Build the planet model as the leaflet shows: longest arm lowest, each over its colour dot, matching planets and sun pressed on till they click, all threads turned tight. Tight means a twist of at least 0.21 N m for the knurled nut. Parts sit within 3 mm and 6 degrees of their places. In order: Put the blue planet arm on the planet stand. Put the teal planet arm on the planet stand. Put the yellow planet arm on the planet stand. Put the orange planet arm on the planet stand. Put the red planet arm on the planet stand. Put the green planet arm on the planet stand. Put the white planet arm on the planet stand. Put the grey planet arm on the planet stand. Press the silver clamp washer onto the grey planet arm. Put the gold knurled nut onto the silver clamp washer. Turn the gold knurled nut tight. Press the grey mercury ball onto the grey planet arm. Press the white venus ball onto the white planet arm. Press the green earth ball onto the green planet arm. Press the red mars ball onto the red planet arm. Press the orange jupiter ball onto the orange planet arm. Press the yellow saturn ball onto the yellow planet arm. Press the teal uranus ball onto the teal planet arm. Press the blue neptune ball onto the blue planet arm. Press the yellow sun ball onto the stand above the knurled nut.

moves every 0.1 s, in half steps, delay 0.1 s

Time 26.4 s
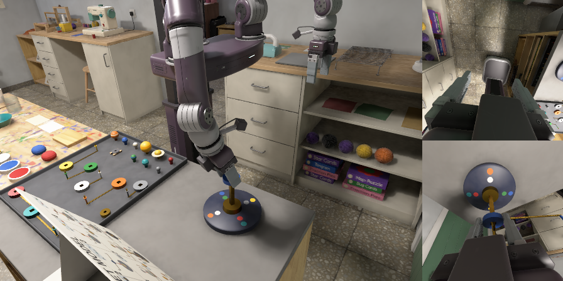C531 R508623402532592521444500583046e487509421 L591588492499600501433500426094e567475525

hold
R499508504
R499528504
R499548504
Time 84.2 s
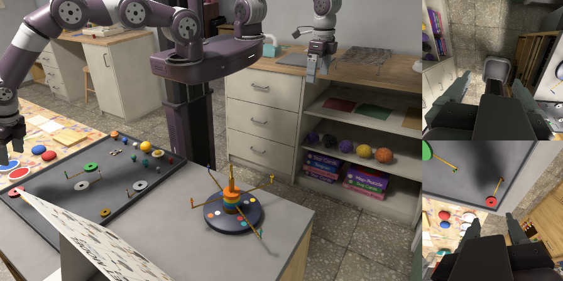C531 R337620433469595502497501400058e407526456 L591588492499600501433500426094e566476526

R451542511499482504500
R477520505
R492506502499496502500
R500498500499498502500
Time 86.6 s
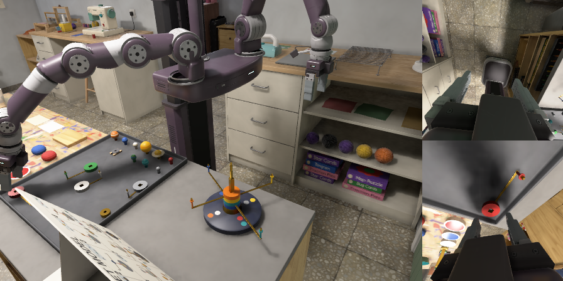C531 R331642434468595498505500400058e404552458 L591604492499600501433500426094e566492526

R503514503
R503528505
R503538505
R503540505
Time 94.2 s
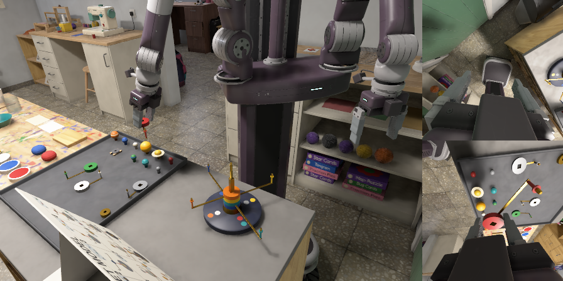C531 R442607462471594518448500415047e487492468 L605605414500600501401500486094e608492456

R598490401497496497500
R596496402499496496500
R596500402500496498500
R596502402498496499500
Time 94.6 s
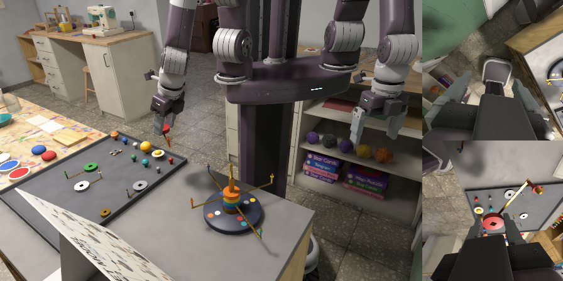C531 R465605439471594517450500413047e501491456 L605605414500600501401500486094e608492456

R598500401
R598498401499496496500
R598500401
R596500402500496498500
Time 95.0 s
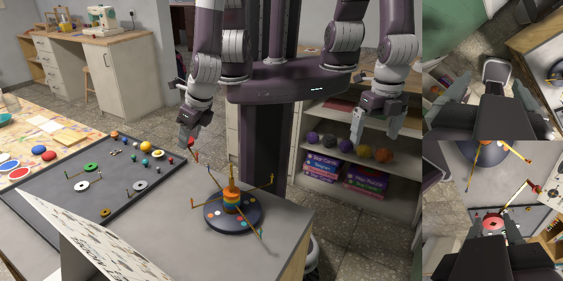C531 R485605419470594517453501412047e511494445 L605605414500600501401500486094e608492456

R596500402498496499500
R594500408498496499500
R584500419
R562498440498498499500
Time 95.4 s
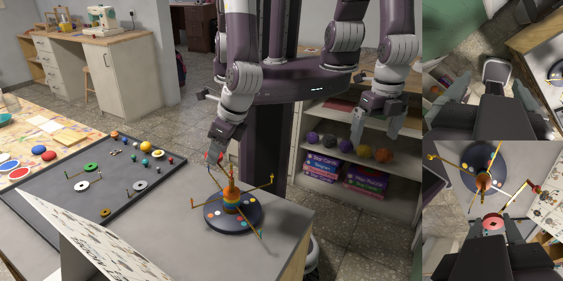C531 R502605401470594516454500411047e519498436 L605605413500600501401500486094e608492456

R540498460
R518498481
hold
hold
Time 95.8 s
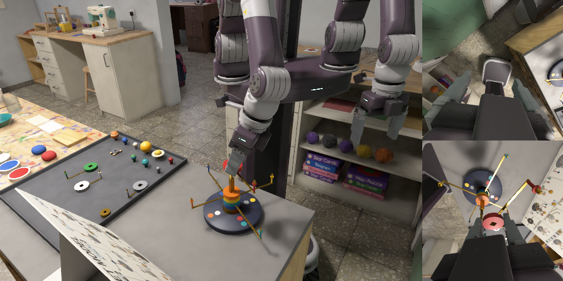C531 R511605392471594515455500411047e524502432 L606605414500600501401500486094e608492456

hold
hold
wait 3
R499498504
hold
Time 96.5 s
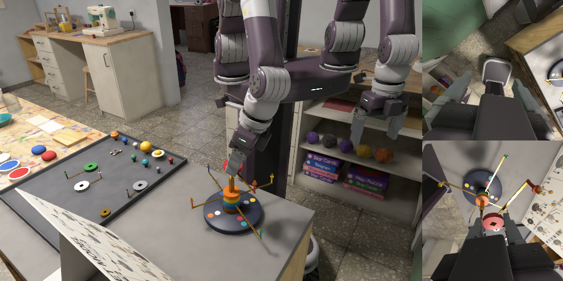C531 R511605392471594515455500411047e524502432 L605605414500600501401500486094e608492456

R500496502
hold
R500498508
R499500523500498500500
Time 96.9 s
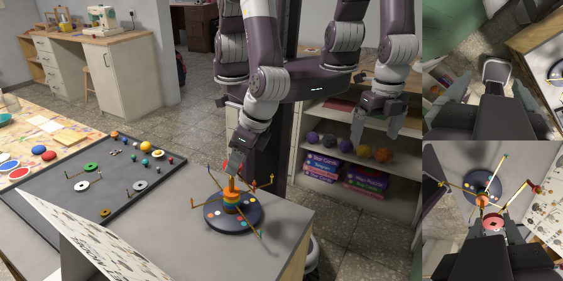C531 R511605392471594515455500411047e524502432 L605605414500600501401500486094e608492456

R498500535
R500500543500498500500
R499500541
R499500531
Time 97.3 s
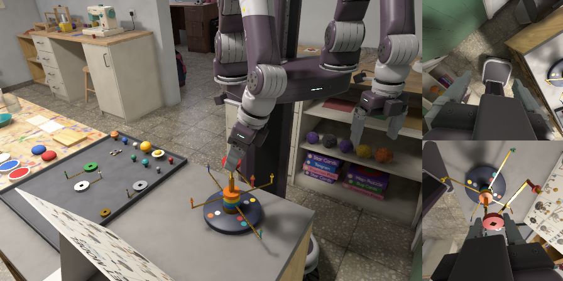C531 R510606399471595514456500410047e523499436 L605605414500600501401500486094e608492456

R500506516
R500516508
R501526504
R500534502500498500500
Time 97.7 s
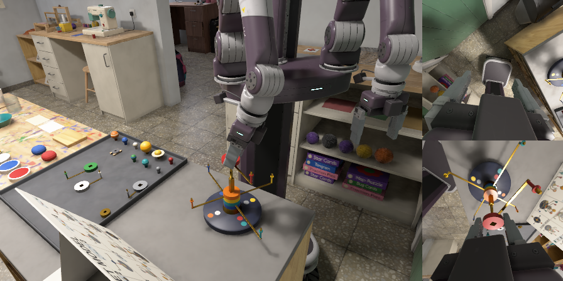C531 R510609402470594514456500410047e524500435 L605605414500600501401500486094e608492456

R500540502
R501546504
R500540502
R500530502
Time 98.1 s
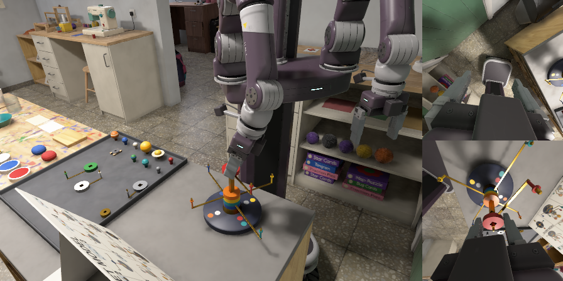C531 R510618402470594515457500410047e524506430 L605605414500600501401500486094e608492456

R500520502
R500512502
R500506502
hold
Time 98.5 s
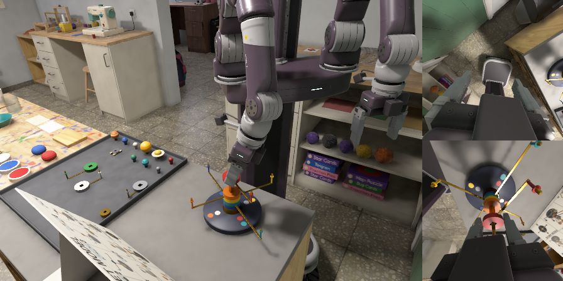C531 R510622402470594514457500410047e524509429 L606605414500600501401500486094e608492456

hold
hold
R500512502
R500526502
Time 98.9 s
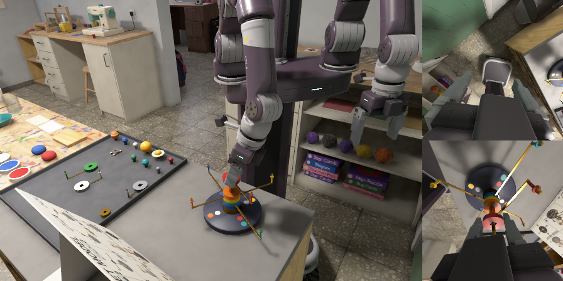C531 R510623402471595514457500410047e524510428 L606605414500600501401500486094e608492456

R499536502
R499538504
R499528504
R499518504
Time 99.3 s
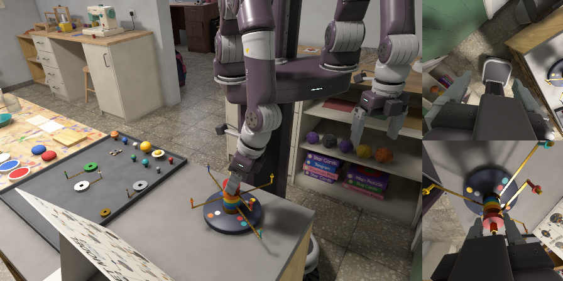C531 R510631402471595514457500410047e525515425 L606605413500600501401500486094e608492456

hold
R499502504
hold
hold
R499498504500500500511
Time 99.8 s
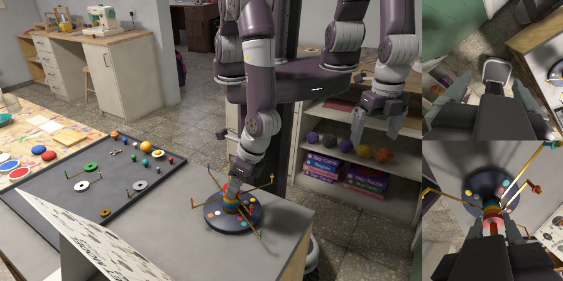C531 R510632402471595514457500410047e525516424 L606605414500600501401500486094e608492456

hold
hold
hold
hold
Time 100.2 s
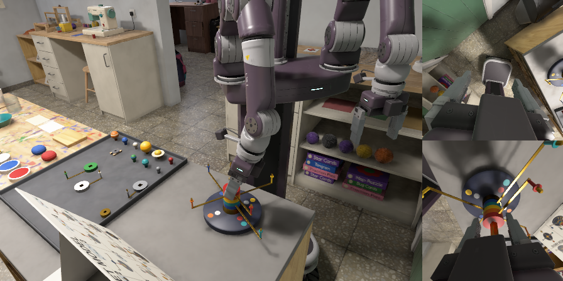C531 R510632402471595514457500410058e525516425 L605605414500600501401500486094e608492456

hold
R500486500
R499468502
R486448509500502500500
R465438518
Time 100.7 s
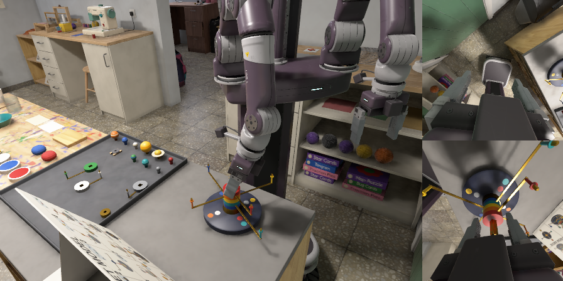C531 R510628402471595514457500410058e524512427 L605605413500600501401500486094e608492456

R436450533500504500500
R408470546500506500500
R389488554502506501500
R381494561502506501500
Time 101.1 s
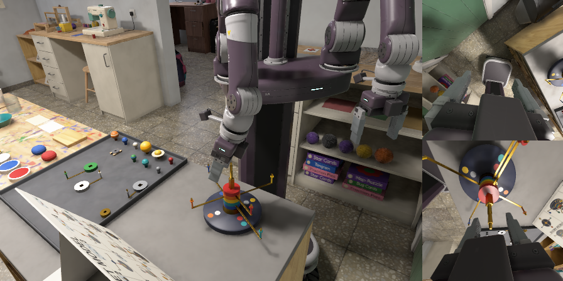C531 R495620410472595514454500411058e512504434 L606605414500600501401500486094e608492456

R379498563500506502500
R379498563500506502500
R379498563500506502500
R379498563500506502500
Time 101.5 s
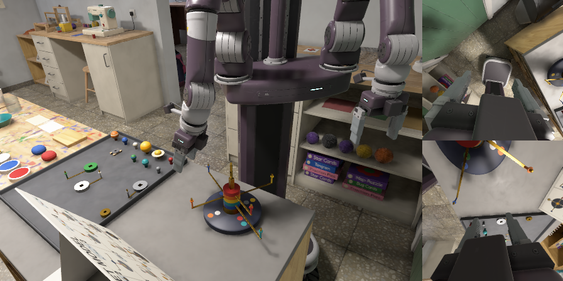C531 R470620422473595516450501413058e496503440 L605605414500600501401500486094e608492456

R379498563501506504500
R379498561501506504500
R379496561501506504500
R379496563500506502500
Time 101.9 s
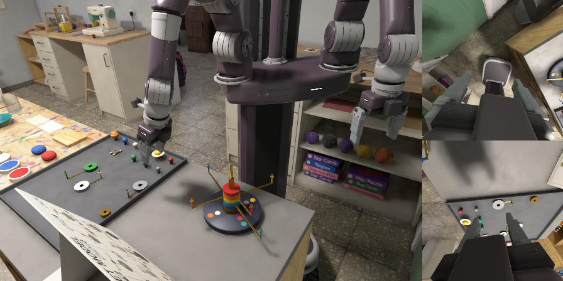C531 R445620434474595517447501415058e480504448 L605605414500600501401500486094e608492456

R379496563500506502500
R377500561501506504500
R377504561501506504500
R379514563500506502500
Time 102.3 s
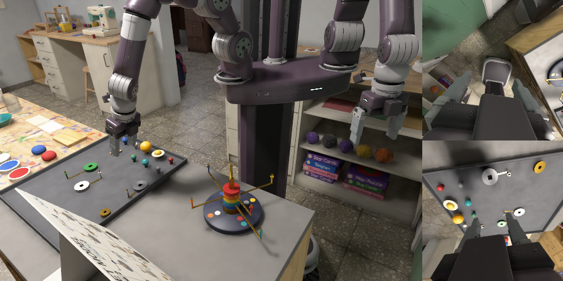C531 R419620447474595519443501418058e465509455 L605605414500600501401500486094e608492456

R383534562500506502500
R388556557501506504500
R399572552501506504500
R410578547499504504500
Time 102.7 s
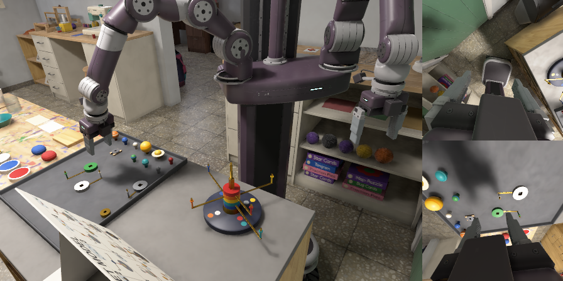C531 R395629458476595520439501421058e450525462 L605605414500600501401500486094e608492456

R434564536499502504500
R456542524499502504500
R478518511
hold
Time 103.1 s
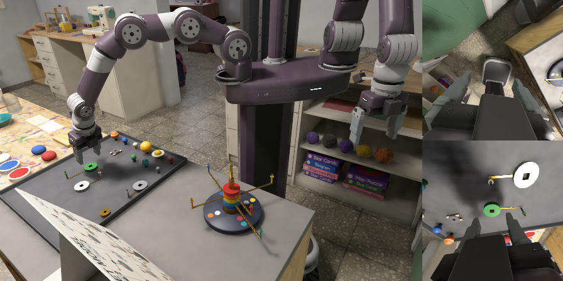C531 R383641465476595520437500422058e444537465 L605605414500600501401500486094e609492456

R500500502
hold
hold
hold
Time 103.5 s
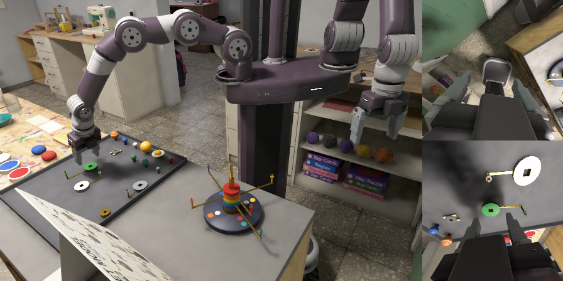C531 R382641465475595520437500422058e444538465 L605605414500600501401500486094e609492456

R502514501
R505530503
R505540505
R503540503500500500500
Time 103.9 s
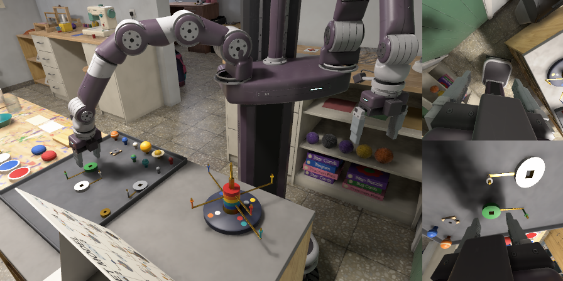C531 R383645465475595520437500422058e443542465 L605605414500600501401500486094e609492456

R503532503
R502520501
R502508501
hold
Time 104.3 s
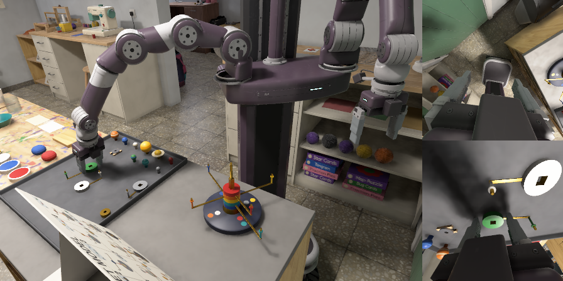C531 R383652465475595520437500422058e443547465 L605605414500600501401500486094e609492456

R502498501
hold
R502498501500500500460
R500496500500500500460
R502498501500500500460
